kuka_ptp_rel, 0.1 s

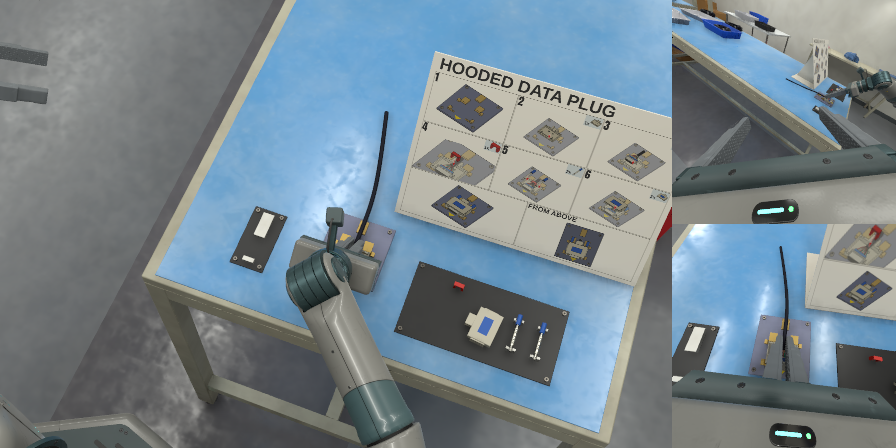R joints 51 42 -59 118 -142 77 47, 669 -168 777, 60 19 -77, 31 -95 0, 6. L joints 3 45 29 122 -86 76 -1, 532 378 937, 64 -67 -38, -53 -74 43, 128. Torso joints 588. Base. Camera 140 -539 2102, 36 28 -89, 62 -78 1

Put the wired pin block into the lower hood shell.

R: PTP_REL {A1 0.02, A2 -0.03, A3 -0.03, A4 -0.07, A5 -0.01, A6 0.00, A7 -0.06}
R: GRIP(17.2)
